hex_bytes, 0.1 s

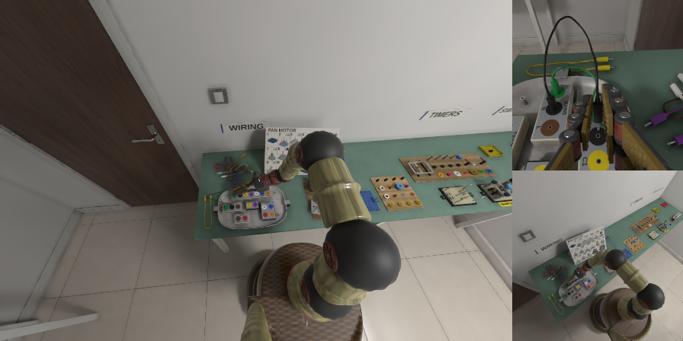R -100 844 428, -87 49 -8, -9 -1 100, 11. Base. Camera 932, 0 83 56, 100 0 0

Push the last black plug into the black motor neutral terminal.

7E77F87F2800800800ED3800800800
